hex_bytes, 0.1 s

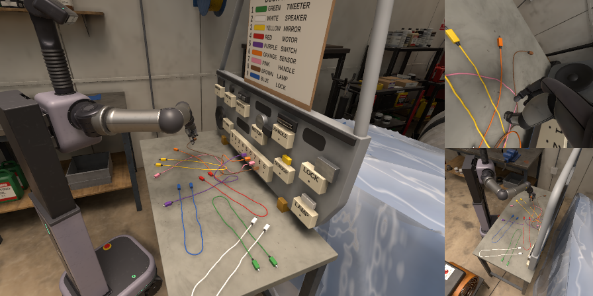R -138 543 1055, 27 92 -28, 1 29 96, 13, tips 13 20 104, 13 56 105, 5 36 62, -9 34 55. Base. Camera 673, 1 48 88, 100 -3 0

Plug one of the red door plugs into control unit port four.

7BA7BD8347E58B1889CC78008008008008008008008008008007F17FF800800800
